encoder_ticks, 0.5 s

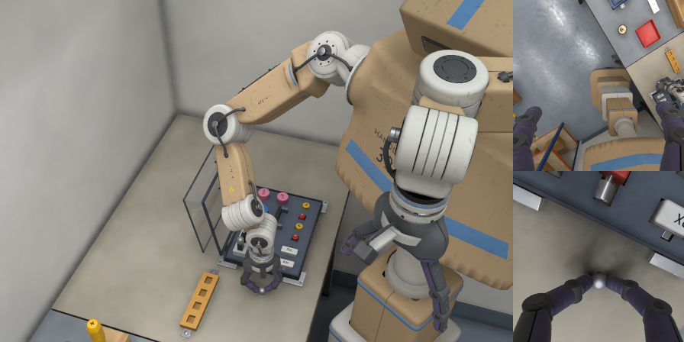R joints 41 39 -97 90 -47 -36 -15, 232 -276 19, 0 0 -100, -80 60 0, 13, tips 0 -14 146, 0 15 146. L joints 160 -8 -146 70 -63 84 -118, 378 143 666, 2 0 -100, 0 -100 0, 126, tips 0 75 146, 0 -74 147. Torso joints 712. Base. Camera 766 337 1275, -46 -53 -71, -75 66 -1
2514,2491,943,3071,1516,1635,1882,13,0,-14,146,0,15,146,3865,1956,386,2848,1336,3004,704,126,0,75,146,0,-74,147,712,0,0,2048

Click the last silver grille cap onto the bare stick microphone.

2592,2605,960,3294,1365,1617,2028,0,0,-4,142,0,1,140,3867,1953,382,2845,1338,3010,703,126,0,75,146,0,-74,147,711,0,0,2048
